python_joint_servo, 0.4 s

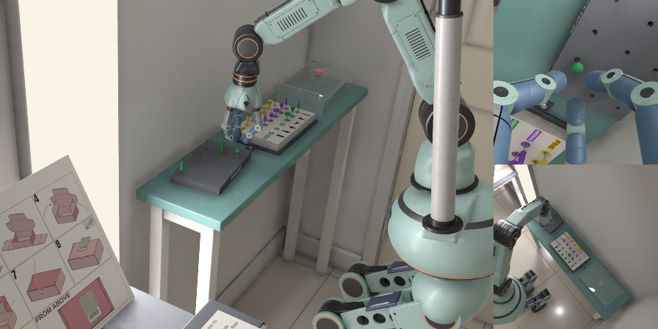R joints -24 17 101 -6 51 19, 425 188 82, 1 0 -100, 99 14 0, 19, tips 0 -18 147, 15 9 147, -15 9 146. Torso joints 157. Base. Camera -288 1576 872, 39 -78 -49, -87 -48 9
arm.servo_j([-0.415, 0.292, 1.771, -0.104, 0.896, 0.328])
arm.gripper.move(0.019)
arm.move_thumb(0.000, -0.018, 0.147)
arm.move_index(0.015, 0.009, 0.147)
arm.move_middle(-0.015, 0.009, 0.146)
torso.move(0.157)
base.move(0.000, 0.000, 0.000)

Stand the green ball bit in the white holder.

arm.servo_j([-0.420, 0.297, 1.767, -0.099, 0.891, 0.326])
arm.gripper.move(0.020)
arm.move_middle(-0.016, 0.009, 0.147)
